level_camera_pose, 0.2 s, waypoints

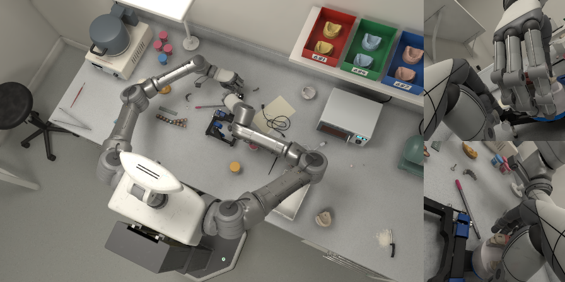R -81 1542 662, 10 98 19, -62 -9 78, 81, tips 11 3 134, 25 99 136, 7 99 135, -12 100 131. L -49 1537 741, 54 79 -30, -74 61 27, 0, tips 22 -48 87, 18 -53 135, 6 -47 80, -11 -43 71. Base. Camera 1599, -11 95 31, 99 12 0
R480885416510598519438491578081t500500500i500500500m500500500r500500500 L488884435554579470426561527000t500500500i500500500m500500500r500500500 B500500500

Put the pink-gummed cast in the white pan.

R480887416511597520439491578080t500501500 Li499500500
